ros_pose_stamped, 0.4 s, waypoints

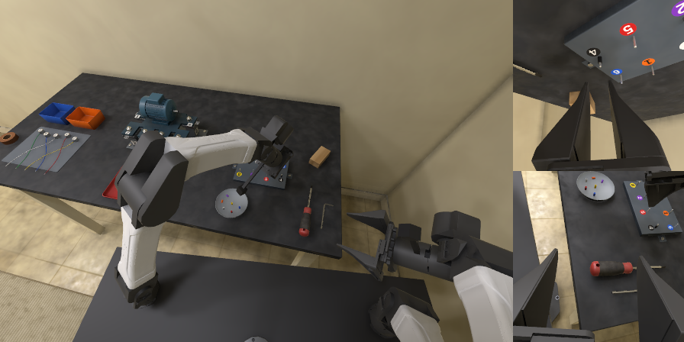R 215 -181 224, 38 75 -54, 92 -36 15, 75. L 442 -9 93, 43 -33 -84, 60 80 0, 18. Camera 26 7 696, 57 6 -82, 10 -99 0
right_pose: {position: {x: 0.2147, y: -0.1806, z: 0.2242}, orientation: {x: -0.704, y: -0.524, z: -0.428, w: 0.214}}
right_gripper: {position: 0.0750}
left_pose: {position: {x: 0.4425, y: -0.0091, z: 0.0931}, orientation: {x: 0.306, y: 0.909, z: -0.089, w: 0.268}}
left_gripper: {position: 0.0183}

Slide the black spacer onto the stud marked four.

left_pose: {position: {x: 0.3780, y: 0.0426, z: 0.1312}, orientation: {x: 0.306, y: 0.908, z: -0.091, w: 0.271}}
